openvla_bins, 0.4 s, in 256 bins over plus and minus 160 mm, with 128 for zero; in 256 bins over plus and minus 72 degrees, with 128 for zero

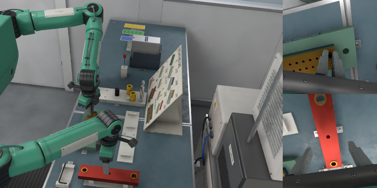R -126 261 1145, -8 78 62, -9 62 -78, 78. L -247 88 1452, -6 75 66, 48 -56 68, 8. Base. Camera 1070, 7 -77 -63

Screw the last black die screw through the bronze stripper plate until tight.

128 128 128 128 128 128 181 129 129 128 124 179 170 0 128 128 128
